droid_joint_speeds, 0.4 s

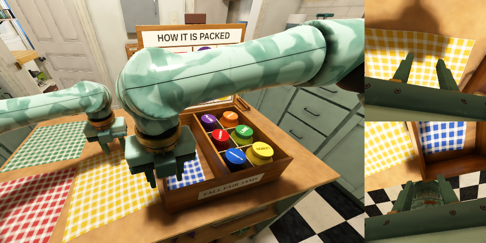R joints 127 7 -94 110 142 -98 115, 362 36 154, 1 0 -100, 27 -96 1, 46. L joints 105 47 -95 101 124 -105 103, 528 237 53, 1 1 -100, 28 -96 0, 45. Torso joints 230. Base. Head 0 38. Camera 200 0 436, 79 0 -62, 0 -100 0

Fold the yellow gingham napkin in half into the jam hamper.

[0.02, -0.59, 0.00, -0.60, 0.05, 0.02, -0.02, 0.58, 0.00, 0.00, 0.00, 0.00, 0.00, 0.00, 0.00, 0.59, 0.002, 0.000, 0.000, 0.000, 0.00, 0.00]
